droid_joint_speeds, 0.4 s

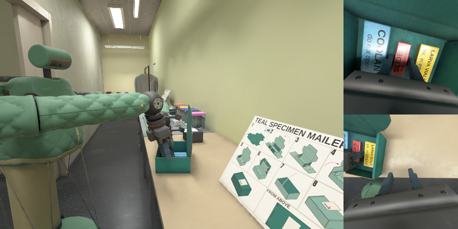R joints 100 57 -97 109 90 -76 19, 788 -288 125, 22 14 -97, 54 -84 0, 40. L joints 86 21 -91 100 71 -87 87, 784 -81 17, 26 3 -97, 13 -99 0, 40. Torso joints 578. Base. Camera 918 -971 404, -15 97 -17, 99 15 -1

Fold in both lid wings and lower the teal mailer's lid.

[-0.01, -0.08, 0.06, -0.13, 0.12, -0.12, -0.46, 0.63, 0.13, 0.01, 0.10, 0.05, 0.14, -0.12, 0.00, 0.64, 0.003, 0.000, 0.000, 0.000]
